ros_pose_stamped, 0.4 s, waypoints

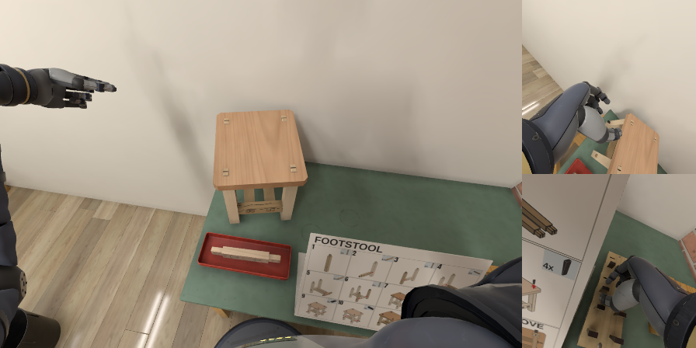R 127 -611 45, 10 25 -96, 89 -46 -3, 12, tips 15 28 124, 15 65 126, 6 45 71, -10 42 63, -22 39 58. L 661 201 524, 22 -86 -45, -83 -41 38, 37, tips 15 -11 125, 15 -82 125, 6 -43 74, -10 -40 66, -21 -39 59. Base. Head -14 54. Camera 122 -17 842, 58 -14 -80, -24 -97 0
right_pose: {position: {x: 0.1269, y: -0.6106, z: 0.0447}, orientation: {x: -0.848, y: -0.513, z: -0.110, w: 0.082}}
right_gripper: {position: 0.0116}
right_thumb: {thumb_x: 0.0155, thumb_y: 0.0284, thumb_z: 0.1244}
right_index: {index_x: 0.0153, index_y: 0.0651, index_z: 0.1259}
right_middle: {middle_x: 0.0065, middle_y: 0.0448, middle_z: 0.0710}
right_ring: {ring_x: -0.0097, ring_y: 0.0416, ring_z: 0.0626}
right_little: {little_x: -0.0217, little_y: 0.0393, little_z: 0.0582}
left_pose: {position: {x: 0.6615, y: 0.2012, z: 0.5241}, orientation: {x: 0.771, y: -0.364, z: 0.331, w: 0.404}}
left_gripper: {position: 0.0367}
left_thumb: {thumb_x: 0.0150, thumb_y: -0.0109, thumb_z: 0.1246}
left_index: {index_x: 0.0154, index_y: -0.0818, index_z: 0.1252}
left_middle: {middle_x: 0.0058, middle_y: -0.0433, middle_z: 0.0740}
left_ring: {ring_x: -0.0096, ring_y: -0.0404, ring_z: 0.0658}
left_little: {little_x: -0.0209, little_y: -0.0393, little_z: 0.0592}
base: {forward: 0.0000, left: 0.0000, turn_left: 0.000}
head: {pan: -0.238, tilt: 0.935}

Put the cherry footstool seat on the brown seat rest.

right_pose: {position: {x: 0.1271, y: -0.6107, z: 0.0581}, orientation: {x: -0.848, y: -0.513, z: -0.110, w: 0.082}}
right_gripper: {position: 0.0108}
right_thumb: {thumb_x: 0.0153, thumb_y: 0.0286, thumb_z: 0.1244}
right_index: {index_x: 0.0152, index_y: 0.0650, index_z: 0.1258}
right_middle: {middle_x: 0.0065, middle_y: 0.0438, middle_z: 0.0734}
right_ring: {ring_x: -0.0097, ring_y: 0.0406, ring_z: 0.0653}
right_little: {little_x: -0.0206, little_y: 0.0392, little_z: 0.0599}
left_pose: {position: {x: 0.6616, y: 0.2014, z: 0.5239}, orientation: {x: 0.771, y: -0.364, z: 0.331, w: 0.404}}
left_gripper: {position: 0.0369}
left_thumb: {thumb_x: 0.0154, thumb_y: -0.0106, thumb_z: 0.1245}
left_index: {index_x: 0.0161, index_y: -0.0820, index_z: 0.1253}
left_middle: {middle_x: 0.0058, middle_y: -0.0435, middle_z: 0.0736}
left_ring: {ring_x: -0.0097, ring_y: -0.0399, ring_z: 0.0652}
left_little: {little_x: -0.0215, little_y: -0.0394, little_z: 0.0587}
base: {forward: 0.0000, left: -0.0001, turn_left: 0.000}
